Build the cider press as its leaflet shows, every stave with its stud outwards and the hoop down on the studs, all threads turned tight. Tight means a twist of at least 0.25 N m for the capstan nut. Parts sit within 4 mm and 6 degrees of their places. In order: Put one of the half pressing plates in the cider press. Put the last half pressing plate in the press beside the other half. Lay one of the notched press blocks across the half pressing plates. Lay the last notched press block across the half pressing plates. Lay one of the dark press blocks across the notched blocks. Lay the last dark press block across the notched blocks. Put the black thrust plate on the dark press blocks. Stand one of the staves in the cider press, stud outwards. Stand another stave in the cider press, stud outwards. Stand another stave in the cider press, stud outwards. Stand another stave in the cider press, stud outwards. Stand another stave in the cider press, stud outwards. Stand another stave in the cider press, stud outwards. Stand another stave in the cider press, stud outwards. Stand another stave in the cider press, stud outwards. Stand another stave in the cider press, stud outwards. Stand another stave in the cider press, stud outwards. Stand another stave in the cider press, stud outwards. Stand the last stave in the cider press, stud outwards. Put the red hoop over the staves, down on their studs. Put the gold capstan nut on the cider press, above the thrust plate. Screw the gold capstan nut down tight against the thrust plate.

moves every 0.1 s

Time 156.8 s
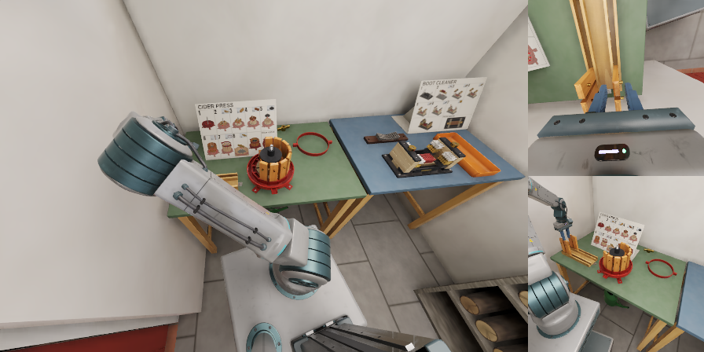C553 R416653366501600499511499401032e456552298

R486502499
hold
R500500500
R501500500
R501501500
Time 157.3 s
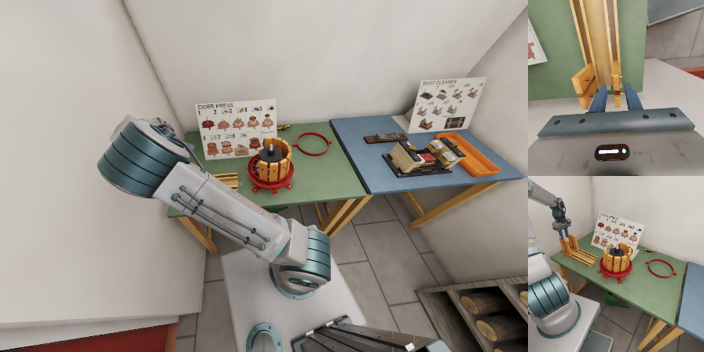C553 R414653365500600499510499401032e454554298

R502507501500499499500
R503514500e493508499
R502518500e492509499
R501517500e494508501
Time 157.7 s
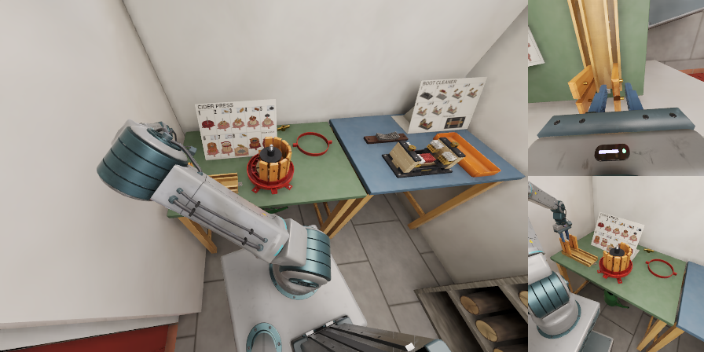C553 R414658365501600499511499401032e452556298

R501514501e496506503
R501512501e497505502
R500509500e498504501
R500507499e498503501
